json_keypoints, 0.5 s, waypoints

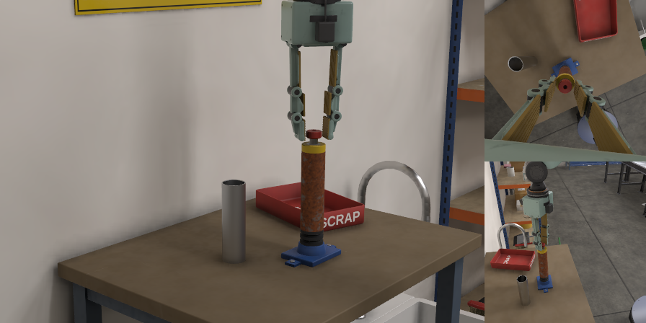R 885 -2 268, 0 0 -100, -57 -82 0, 44. Camera -50 1234 577, 65 -72 -24, -74 -67 0
{"arm": {"points": [885.0, -1.4, 388.4, 903.2, 24.7, 268.4, 867.2, -27.8, 268.4]}}

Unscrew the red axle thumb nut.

{"arm": {"points": [885.0, -1.4, 389.4, 890.9, 6.7, 269.4, 879.6, -9.8, 269.4]}}
